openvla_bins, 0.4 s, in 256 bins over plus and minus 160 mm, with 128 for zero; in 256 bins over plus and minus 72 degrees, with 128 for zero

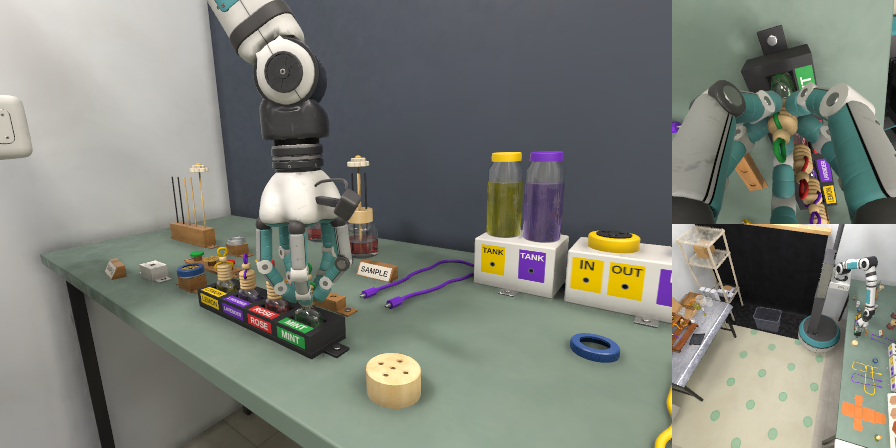R -36 82 477, 5 98 20, -94 -2 35, 18, tips 0 -16 146, 15 -5 145, 9 13 145, -11 14 146, -17 -5 146. Base. Camera 249, -5 -98 -21

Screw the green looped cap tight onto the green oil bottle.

128 116 125 129 131 129 4 128 126 128 130 128 129 128 130 129 126 130 129 125 126 130 128 128 128
